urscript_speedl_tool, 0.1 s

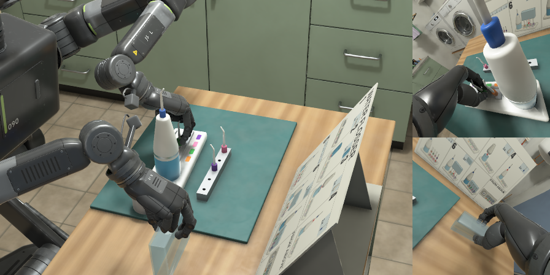R -100 846 861, 0 100 0, 96 0 -28, 28, tips 15 23 124, 23 66 125, 6 66 125, -10 43 56, -22 42 51. L -98 890 1197, 11 99 -7, -97 10 -23, 3, tips 15 -37 124, 24 -54 125, 6 -57 125, -10 -43 56, -22 -42 51. Base. Camera 954, -2 60 80, 100 4 0

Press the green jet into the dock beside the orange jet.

speedl(in_tool([0.000, 0.000, 0.000, 0.00, 0.00, 0.00]), a=5) # right
rq_move(220) # right
set_thumb([0.000, 0.000, 0.000]) # right
set_index([0.000, 0.000, 0.000]) # right
set_middle([0.000, 0.000, 0.000]) # right
set_ring([0.000, 0.000, 0.000]) # right
set_little([0.000, 0.000, 0.000]) # right
speedl(in_tool([0.000, -0.005, 0.023, 0.00, 0.00, 0.00]), a=5) # left
rq_move(255) # left
set_thumb([0.000, 0.000, 0.000]) # left
set_index([0.000, 0.000, 0.000]) # left
set_middle([0.000, 0.000, 0.000]) # left
set_ring([0.000, 0.000, 0.000]) # left
set_little([0.000, 0.000, 0.000]) # left
set_base([0.000, 0.000, 0.00])
